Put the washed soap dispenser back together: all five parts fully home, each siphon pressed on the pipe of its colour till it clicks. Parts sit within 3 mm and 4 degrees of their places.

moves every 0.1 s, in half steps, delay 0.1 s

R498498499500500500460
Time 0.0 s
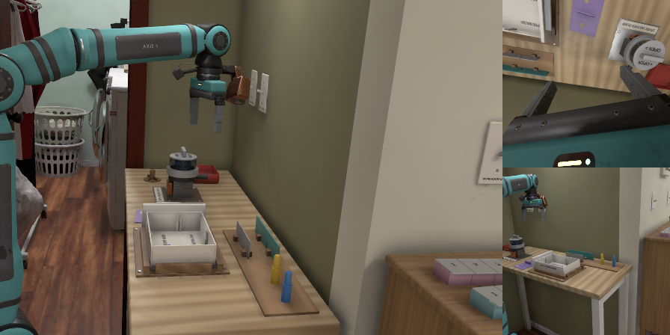C514 R473565592500600500440500580110

R502500492500500500460
R507504481500500500460
R517510459500500500460
R530518434500500500474
R544526410
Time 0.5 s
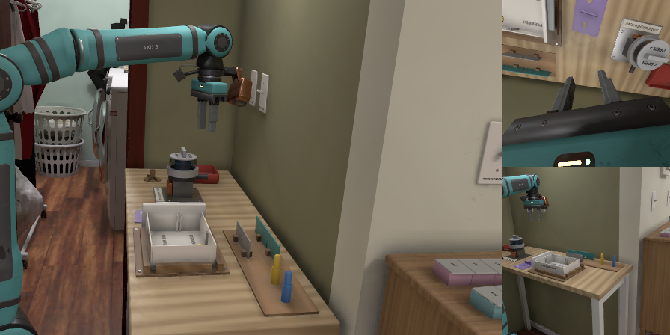C514 R475566589500600500440500580035

R555534391
R561538380500490500500
R562540374500474500500
R563540372498454499500
R564542371499438497500
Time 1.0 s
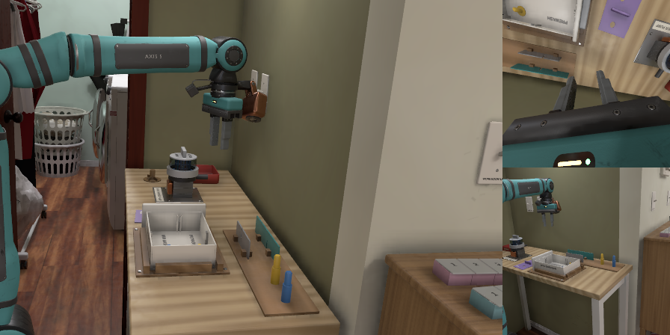C514 R486573567499600501434499575036

R563542370499426497500
R563544370498420499500
R561542371498418499500
R563544372498418499500
R563546372500420500500
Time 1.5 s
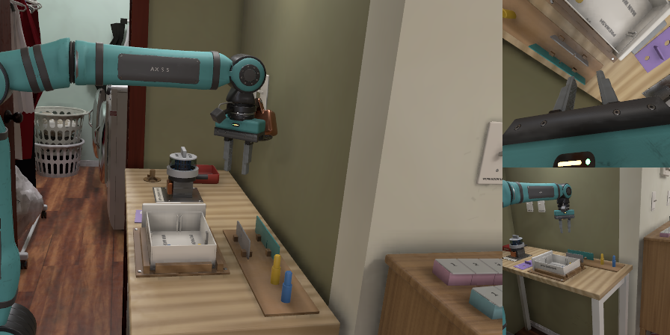C514 R498582542500600500406500534036

R563546372500420500500
R563548372498426499500
R562548374498434499500
R561552376498452499500
R560556378498472499500
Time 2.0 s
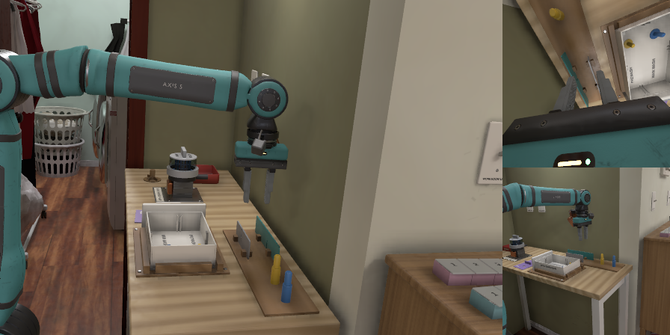C514 R511592517500600501401500484036

R556558385
R552560396498496499500
R539556421
R525548450
R511534474
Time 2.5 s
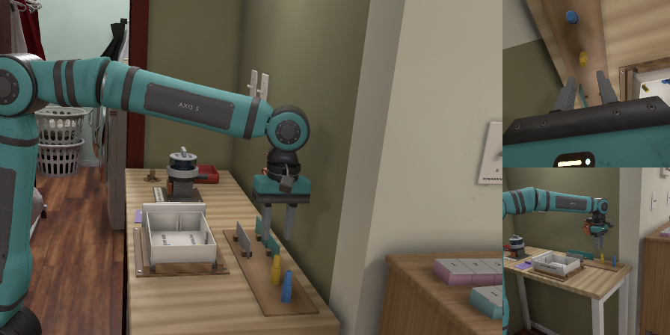C514 R522603496500600501403500476036

hold
hold
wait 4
R497496501
R495494501
hold
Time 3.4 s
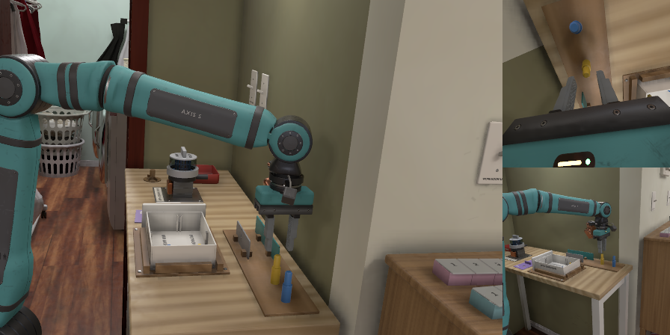C514 R523607494500600500403500476036

hold
R497496501
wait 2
R498508499
R498520499
R497540501
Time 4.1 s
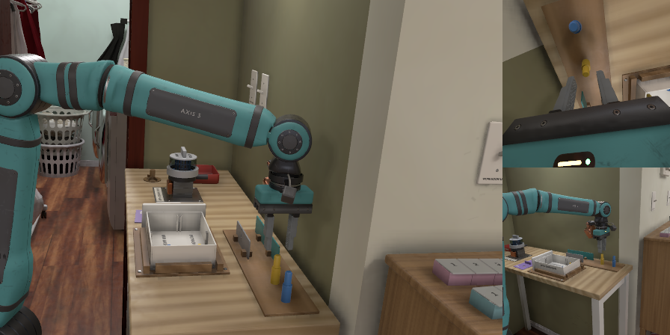C514 R523607494500600500403500476036

R497550501
R497548501
R497534501
R497518501
R497506501
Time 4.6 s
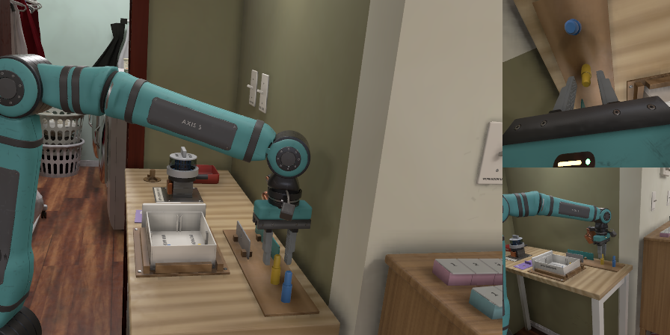C514 R523615494500600500403500476036

hold
R497498501500500500464
hold
hold
hold
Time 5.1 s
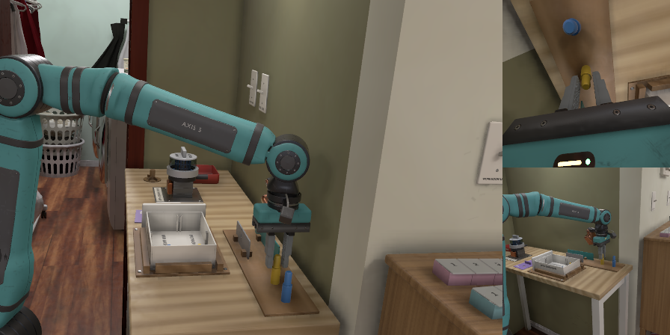C514 R523616494500600500403500476013

hold
R497488501
R497476501
R492456502
R485440505
R460432516
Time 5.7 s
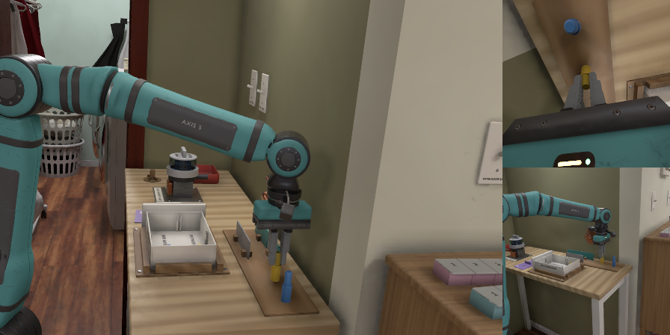C514 R523614494500600500403500476012

R434432529
R407440543
R392448550
R383460554
R379470556
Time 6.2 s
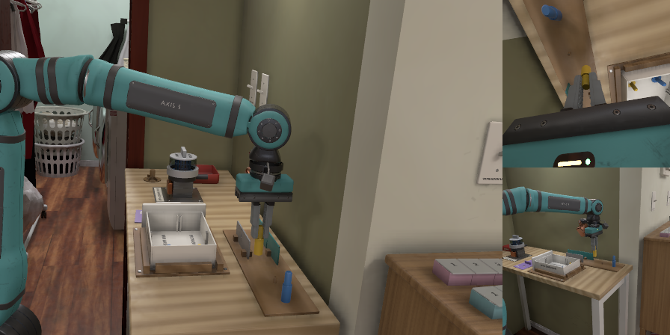C514 R510602500500600500403500476012

R379482556
R380492555
R394508549
R414520540
R443530527
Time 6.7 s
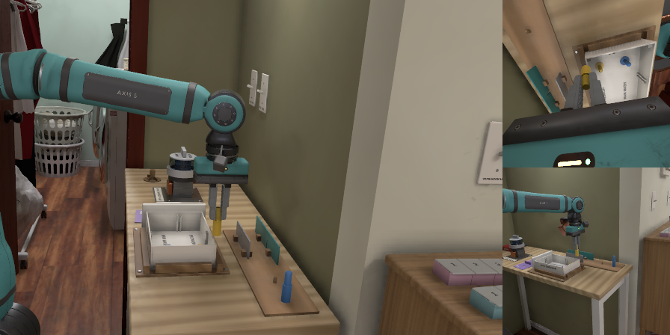C514 R487599511500600500403500476012

R467530513
R485520505
hold
hold
hold
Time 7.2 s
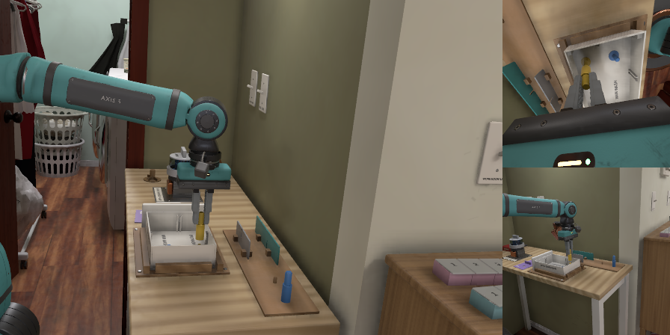C514 R480604514500600500403500476012

hold
hold
hold
R499500497
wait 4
R497504501
R497512501
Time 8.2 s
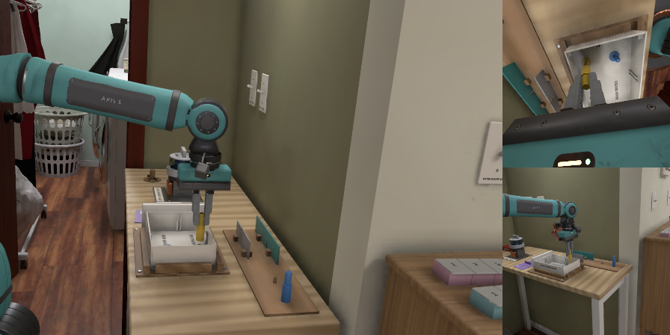C514 R480604514500600500403500476012

R497520501
R497526501
R497530501
R498534499
R498536499
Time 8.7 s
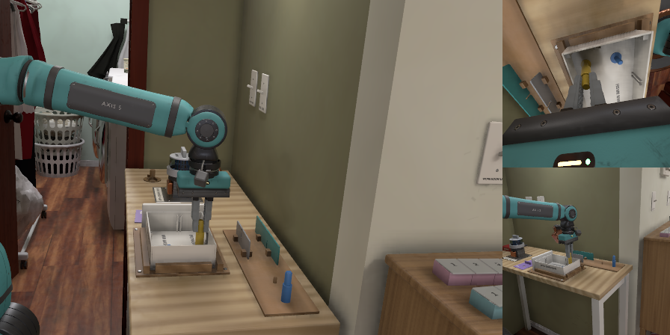C514 R480609515500600500403500476012

R498538499
R498534499
R498532499
R497528501
R498532499
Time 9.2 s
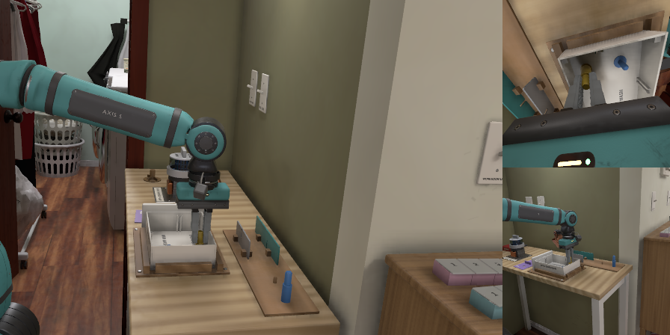C514 R480615514500600500403500476012

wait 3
R498518499
R498504499500500500513
R498502499
R498500499500500500500
hold
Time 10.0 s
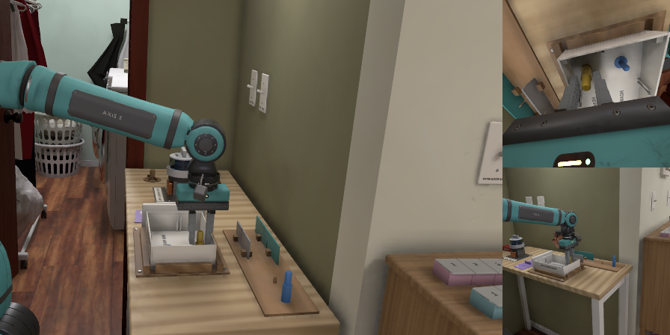C514 R480616514500600500403500476025

R496490500
R496484500
R498472499
R499452497
R506438494
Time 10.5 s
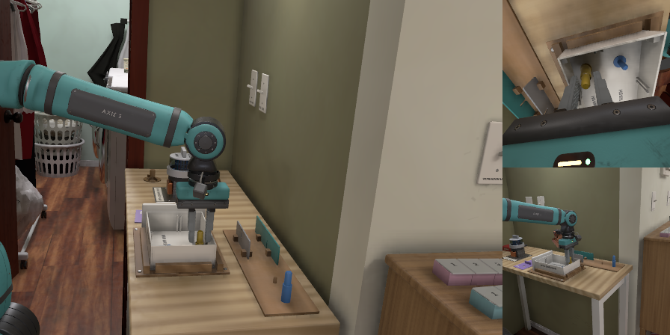C514 R480614514500600500403500476025

R523432481
R543436463500500500511
R571450442
R590462425
R603474415
